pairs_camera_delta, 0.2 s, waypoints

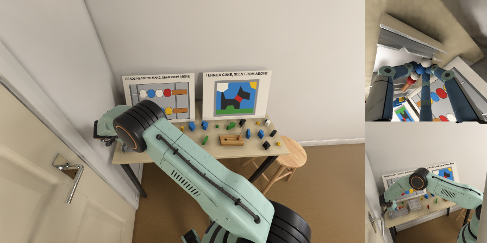R -284 79 881, 18 17 97, -14 -97 20, 10, tips 0 -28 146, 6 2 147, -5 2 147. Base. Camera 1519, 0 -66 -75

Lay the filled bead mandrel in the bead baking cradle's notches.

position x=-3 y=+0 z=+0 rotation rx=+0.3 ry=-0.2 rz=+0.2 grip=+7 thumb thumb_x=+0 thumb_y=+15 thumb_z=-5 index index_x=-21 index_y=-11 index_z=-15 middle middle_x=+20 middle_y=-11 middle_z=-15 | base forward=+0 left=+0 turn_left=+0.0
